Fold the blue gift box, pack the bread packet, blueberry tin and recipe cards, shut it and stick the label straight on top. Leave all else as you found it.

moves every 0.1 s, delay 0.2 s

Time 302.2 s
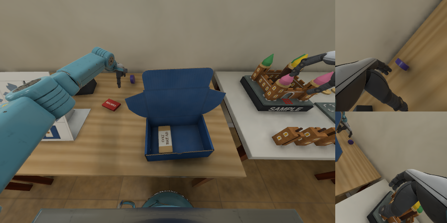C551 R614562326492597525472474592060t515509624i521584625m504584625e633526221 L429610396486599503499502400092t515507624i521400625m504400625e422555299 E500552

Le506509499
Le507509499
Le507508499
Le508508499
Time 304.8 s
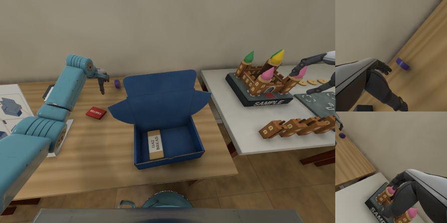C551 R614562326492596525472474592060t515509624i521584625m504584625e634526220 L405610379486599501512503401092t515507624i521400625m504400625e407578284 E500552

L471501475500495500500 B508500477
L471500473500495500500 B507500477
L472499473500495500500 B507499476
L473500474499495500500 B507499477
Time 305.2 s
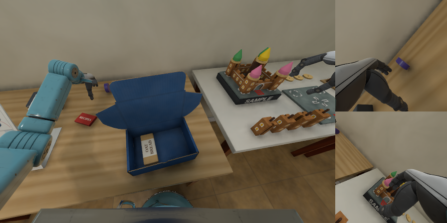C551 R614562326492596525472474592060t515509624i521584625m504584625e634526220 L393610369486599500519503402092t515507624i521400625m504400625e397582275 E500552

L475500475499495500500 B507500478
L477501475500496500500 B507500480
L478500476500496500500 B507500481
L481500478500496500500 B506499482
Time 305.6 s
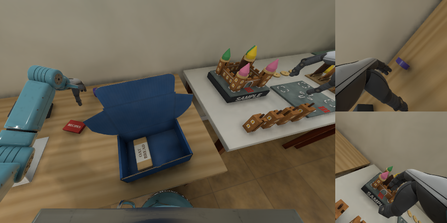C551 R613562326492596525472474592060t515509624i521584625m504584625e634526221 L382610358486599499526503403092t515507624i521400625m504400625e389583265 E500552

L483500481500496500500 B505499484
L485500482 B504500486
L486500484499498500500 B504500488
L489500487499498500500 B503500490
